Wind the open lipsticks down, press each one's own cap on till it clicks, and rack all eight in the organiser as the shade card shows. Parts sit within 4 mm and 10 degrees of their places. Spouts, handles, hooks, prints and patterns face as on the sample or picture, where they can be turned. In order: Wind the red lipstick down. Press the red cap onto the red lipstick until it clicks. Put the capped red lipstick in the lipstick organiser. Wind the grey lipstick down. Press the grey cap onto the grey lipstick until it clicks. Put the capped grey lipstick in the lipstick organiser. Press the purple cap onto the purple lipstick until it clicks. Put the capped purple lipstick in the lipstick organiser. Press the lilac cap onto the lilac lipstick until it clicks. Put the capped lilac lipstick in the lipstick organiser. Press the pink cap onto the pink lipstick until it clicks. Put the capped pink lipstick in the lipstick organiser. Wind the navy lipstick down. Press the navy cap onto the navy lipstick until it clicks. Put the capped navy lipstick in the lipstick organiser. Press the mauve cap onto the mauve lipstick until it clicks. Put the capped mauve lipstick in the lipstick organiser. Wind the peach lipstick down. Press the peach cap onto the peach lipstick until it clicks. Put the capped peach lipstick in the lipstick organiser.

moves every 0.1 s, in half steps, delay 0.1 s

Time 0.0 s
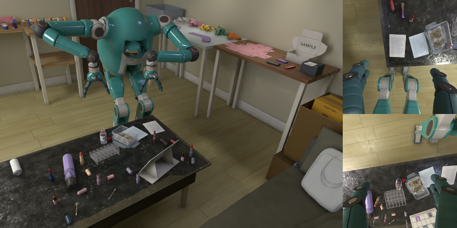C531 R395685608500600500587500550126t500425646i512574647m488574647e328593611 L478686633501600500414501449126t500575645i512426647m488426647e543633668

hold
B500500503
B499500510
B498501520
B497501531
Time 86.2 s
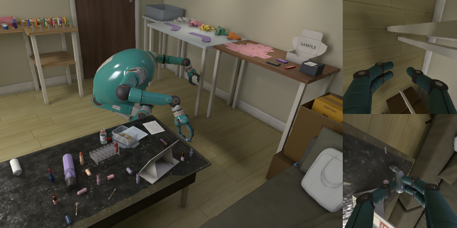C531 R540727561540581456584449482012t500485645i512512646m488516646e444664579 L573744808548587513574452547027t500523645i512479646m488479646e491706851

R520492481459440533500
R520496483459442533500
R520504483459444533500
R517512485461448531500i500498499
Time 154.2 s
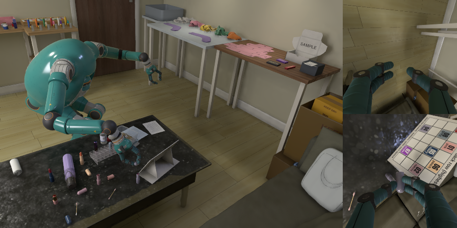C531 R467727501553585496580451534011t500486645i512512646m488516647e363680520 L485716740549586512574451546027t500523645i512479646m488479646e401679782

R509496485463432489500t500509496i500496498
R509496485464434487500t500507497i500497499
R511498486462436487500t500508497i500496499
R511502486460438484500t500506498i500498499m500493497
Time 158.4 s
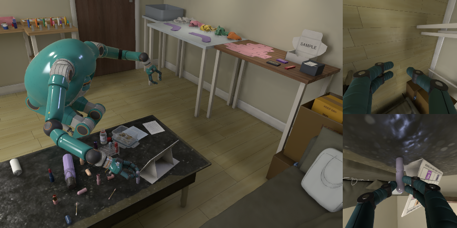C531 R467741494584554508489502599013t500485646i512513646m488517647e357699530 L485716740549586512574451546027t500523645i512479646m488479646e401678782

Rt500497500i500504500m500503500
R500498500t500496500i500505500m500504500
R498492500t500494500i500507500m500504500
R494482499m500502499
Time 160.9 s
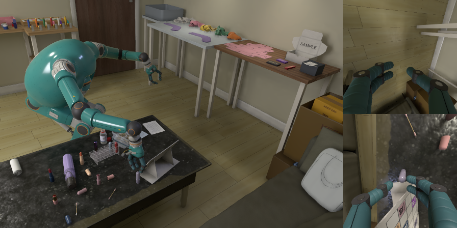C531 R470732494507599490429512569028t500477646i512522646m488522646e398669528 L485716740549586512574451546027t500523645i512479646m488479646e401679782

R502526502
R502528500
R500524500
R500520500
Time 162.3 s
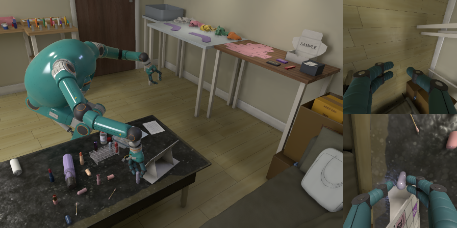C531 R470740494507599490429512569024t500479646i512520646m488520646e399673530 L485716740549586512574451546027t500523645i512479646m488479646e401679782

R500500500t500505500i500496500m500496500
Rt500505500i500496500m500496500
Rt500505500i500496500m500496500
Rt500505500i500495500m500496500
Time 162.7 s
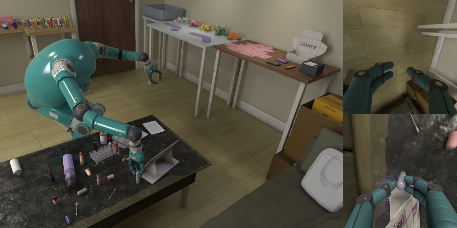C531 R470740494507599490429512569014t500485646i512516646m488516646e399673530 L485716740549586512574451546027t500523645i512479646m488479646e401679782

Rt500500499i500501500m500496500
Rt500510495i500493497m500493497
R500502500t500521489i500485493m500486494
R500504500t500524487i500481492m500484492
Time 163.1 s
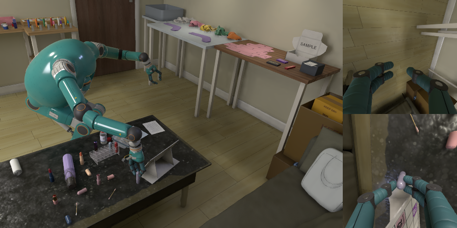C531 R470740494507599490429512569010t500487645i512514646m488513646e399673530 L485716740549586512574451546027t500523645i512479646m488479646e401679782

R500508500t500518491i500485494m500487494
R500512500t500517492i500484494
R500516500t500520490i500482492m500486494
R500520502t500522488i500480491m500484493
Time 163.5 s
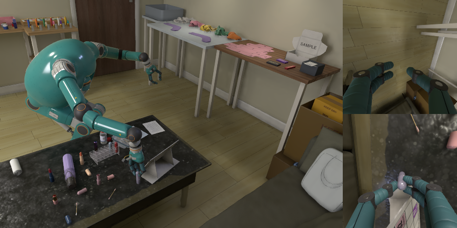C531 R470741494507599490429512569008t500489644i512514646m488512645e400673531 L485715741549586512574451546027t500523645i512479646m488479646e401679782

R500524502t500524486i500479490m500482492
R498526502i500479491
R498528502t500525486i500480492
hold
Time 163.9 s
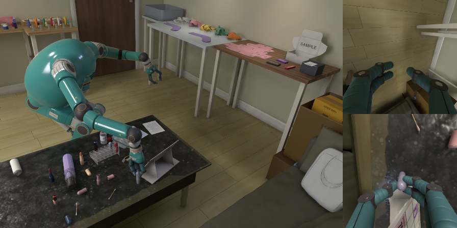C531 R471741494508599490429512569007t500489644i512514645m488512645e400673531 L485716741549586512574451546027t500523645i512479646m488479646e401679782

R498526502
R498518502
R498506502
R498498502
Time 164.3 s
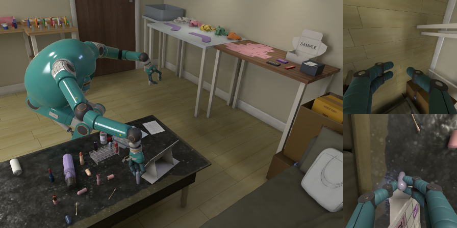C531 R471741494507599490429512569007t500489644i512514645m488512645e400673531 L485716741549586512574451546027t500523645i512479646m488479646e401679782

R500490500
R500482500
R500478500t500523487i500478490m500481491
R500484500
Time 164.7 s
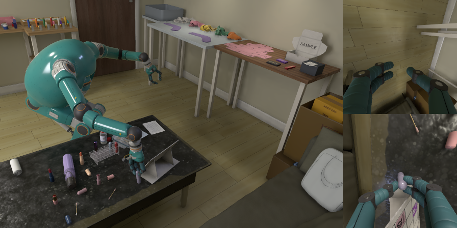C531 R470738494507599490429512569007t500490644i512515646m488512645e399672530 L485716740549586512574451546027t500523645i512479646m488479646e401679782

R500490500
R500496500
hold
hold
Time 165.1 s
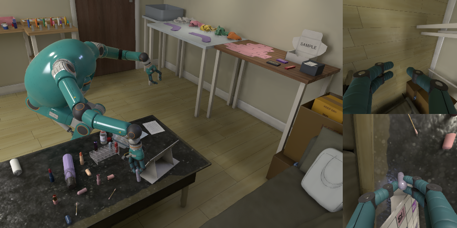C531 R470737494507599490429512569007t500490644i512515646m488512645e399671529 L485716740549586512574451546027t500523645i512479646m488479646e401679782

hold
R500490500t500521489i500480491m500483493
R500474500t500517492i500483493m500487495
R495440507500504500500t500514494i500485494m500489496
R487410516502508500500t500512495i500487495m500490496
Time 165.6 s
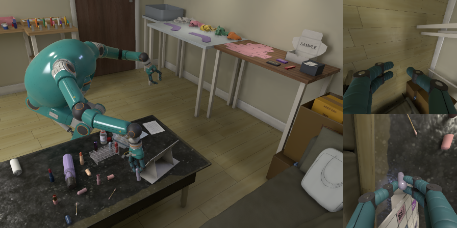C531 R470732495507599490429512569007t500490644i512515646m488513646e397669528 L485716740549586512574451546027t500523645i512479646m488479646e401679782

R467402532504516501500t500511495i500488495m500491496
R451408554506526503500m500492497
R436424569507534503500t500510496i500489496
R427438582509540504500i500490496m500493497e431462468
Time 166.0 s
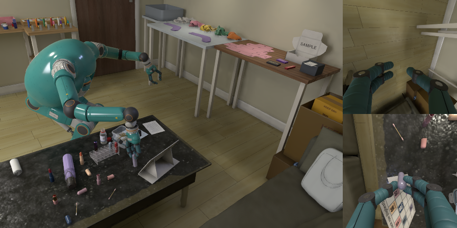C531 R463711504506599492441510580008t500489645i512515646m488513646e385662520 L485716740549586512574451546027t500523645i512479646m488479646e401679782

R422456587509542504500t500509496
R419470590509544506500
R417488592509544506500
R417498594509546506500
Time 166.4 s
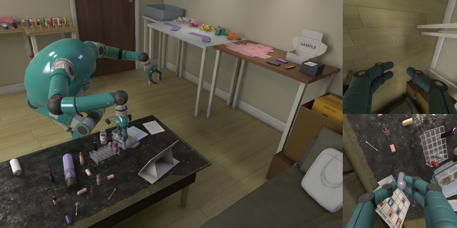C531 R446703524502600496469505595009t500488645i512515646m488513646e370653515 L485716740549586512574451546027t500523645i512479646m488479646e401678782

R417512594509546508500t500509496i500491497m500494498e454494493
R419526592507544507500e458516494
R422544587507542507500
R430562580507540507500
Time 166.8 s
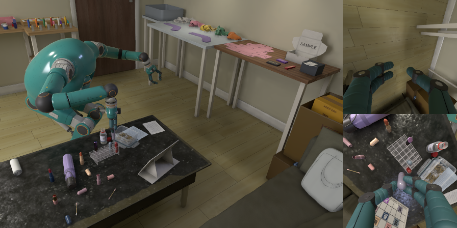C531 R428707545498600500501500600009t500488645i512515646m488513646e361655514 L485716740549586512574452546027t500523645i512479646m488479646e401679782

R445578563505532505500
R458592547503524505500
R477576526504514503500
R492548509
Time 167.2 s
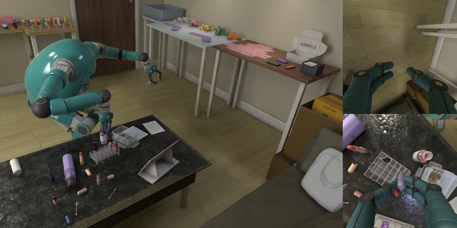C531 R416724557495600504523498597009t500488645i512515646m488513646e357663514 L485716740549586512574451546027t500523645i512479646m488479646e401679782

R500524502
R500508502500500500500
hold
hold
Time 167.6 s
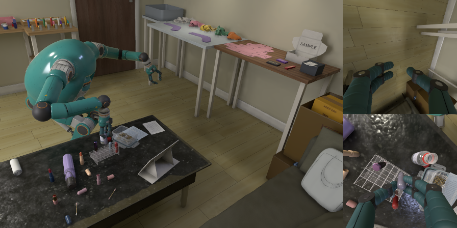C531 R416728558495600504524497597009t500488645i512515646m488513646e357665515 L485716740549586512574451546027t500523645i512479646m488479646e401679782

R502502500494502499500
R504504503488504498500
R503504505490504498500
R502506502
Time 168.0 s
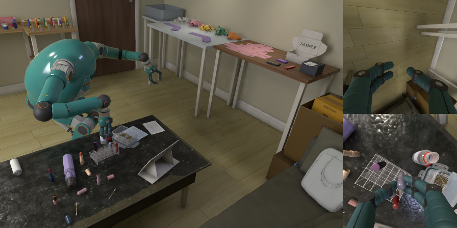C531 R416729558497600499526502597009t500488645i512515646m488513646e359665515 L485716740549586512574451546027t500523645i512479646m488479646e401679782

R500510500
R500512500
R500516500
R500520500
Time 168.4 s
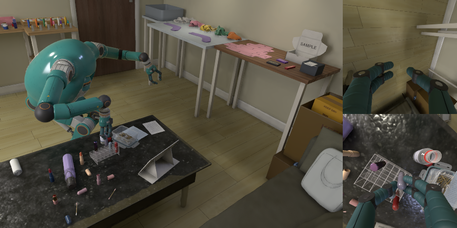C531 R417731558497600499526502596009t500488645i512515646m488513646e359667515 L485716740549586512574451546027t500523645i512479646m488479646e401679782

R500524500
R500528500
R500528500
R500524500
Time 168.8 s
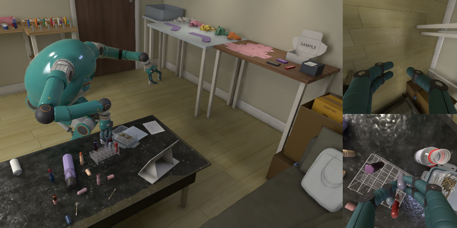C531 R416737558497600499526502596009t500488645i512515646m488513646e359671516 L485716740549586512574451546027t500523645i512479646m488479646e401679782

R500516500
hold
R500502500
hold
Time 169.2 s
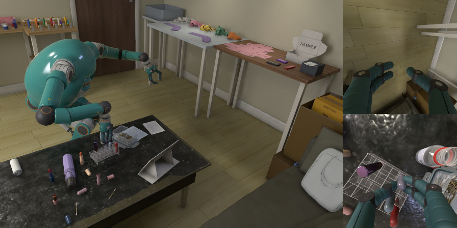C531 R416740558497600499526502596009t500488645i512515646m488513646e359672516 L485716740549586512574451546027t500523645i512479646m488479646e401679782

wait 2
R500498500t500504498i500495498m500497499
Rt500499500i500499500m500499500
R500498500t500499500i500502500m500502500
Rt500498500i500503500m500503500
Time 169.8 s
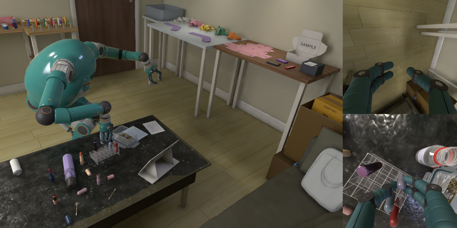C531 R416740558497600499526502596011t500487645i512515646m488513646e359672516 L485716740549586512574451546027t500523645i512479646m488479646e401679782

Rt500497500i500504500m500504500
R500498500t500492500i500507500m500507500
R500492500
R500482500t500495500i500502500
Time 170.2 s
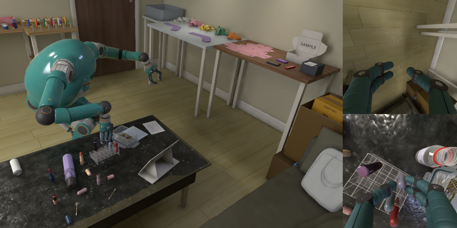C531 R416739558497600499526502596022t500481645i512521647m488519646e359671516 L485716740549586512574451546027t500523645i512479646m488479646e401679782

R501460496498498500500t500497500e501480496
R505442487500494502500m500501501
R515446452498478510500
R530462416497460518500
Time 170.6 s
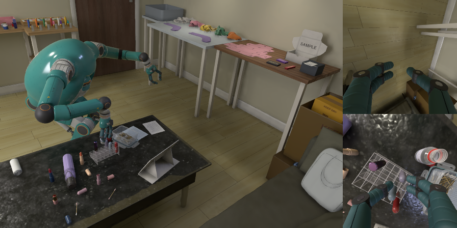C531 R417730556495600498522503598028t500477645i512522647m488522646e360664515 L485716740549586512574451546027t500523645i512479646m488479646e401678782

R538482397498450520500
R539502391500448522500
R537516393502448523500
R537526395502448523500
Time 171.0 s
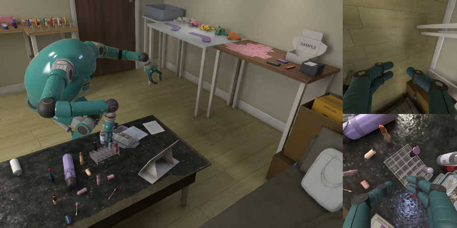C531 R425727533481598492485505599028t500477645i512522647m488522647e367661515 L485716740549586512574451546027t500523645i512479646m488479646e401678782

R536534397502450523500
R535542401504452523500
R534554411506458522500
R526558428505466517500
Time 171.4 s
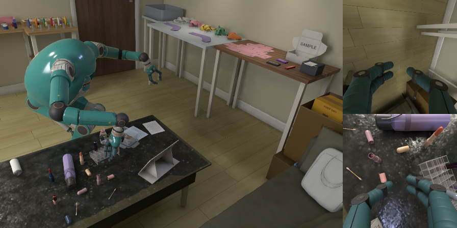C531 R432735510467593487451495587028t500477645i512522647m488522647e380669520 L485716740549586512574451546027t500523645i512479646m488479646e401678782

R517552454502476511500
R510540478499486504500
R505524493
hold
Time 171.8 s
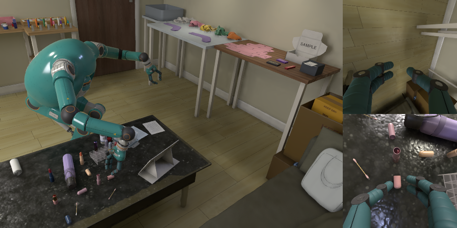C531 R434744501461591484439488579028t500477645i512522647m488522647e387674524 L485716740549586512574451546027t500523645i512479646m488479646e401678782

R500502500
hold
R500502500
R500514500
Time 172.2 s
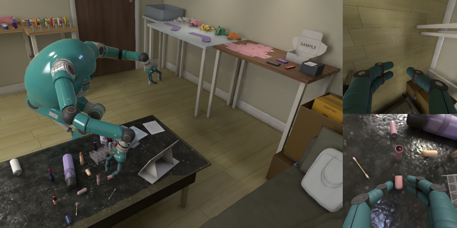C531 R435745501462591483439489578028t500477645i512522647m488522647e386674524 L485716740549586512574451546027t500523645i512479646m488479646e401678782

R498528502
R498530502
R500526500
R500520500
